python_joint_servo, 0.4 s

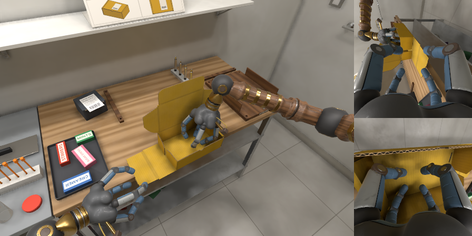R joints 33 56 -75 89 69 -87 3, 719 -36 877, -1 34 -94, 70 68 24, 56, tips 0 -36 176, 41 0 179, 0 40 179, -36 1 177. L joints 89 48 -92 98 114 -69 -32, 614 289 923, 26 -90 -35, -75 4 -66, 81, tips 0 51 179, 50 0 179, 0 -50 179, -50 0 179. Torso joints 345. Base. Camera 263 338 1607, 60 -36 -72, -49 -87 3
right.servo_j([0.575, 0.985, -1.310, 1.546, 1.210, -1.518, 0.047])
right.gripper.move(0.056)
right.move_thumb(0.000, -0.036, 0.176)
right.move_index(0.041, 0.000, 0.179)
right.move_middle(0.000, 0.040, 0.179)
right.move_ring(-0.036, 0.001, 0.177)
left.servo_j([1.558, 0.831, -1.602, 1.715, 1.992, -1.210, -0.562])
left.gripper.move(0.081)
left.move_thumb(0.000, 0.051, 0.179)
left.move_index(0.050, 0.000, 0.179)
left.move_middle(0.000, -0.050, 0.179)
left.move_ring(-0.050, 0.000, 0.179)
torso.move(0.345)
base.move(0.000, 0.000, 0.000)

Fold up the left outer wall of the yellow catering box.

right.servo_j([0.579, 0.971, -1.314, 1.544, 1.201, -1.498, 0.035])
right.gripper.move(0.062)
right.move_thumb(0.000, -0.040, 0.178)
right.move_middle(0.000, 0.041, 0.179)
right.move_ring(-0.041, 0.000, 0.179)
left.servo_j([1.578, 0.685, -1.625, 1.493, 2.030, -1.257, -0.804])
left.gripper.move(0.072)
left.move_thumb(0.000, 0.048, 0.179)
left.move_index(0.047, 0.000, 0.179)
left.move_middle(0.000, -0.047, 0.179)
left.move_ring(-0.048, 0.000, 0.179)
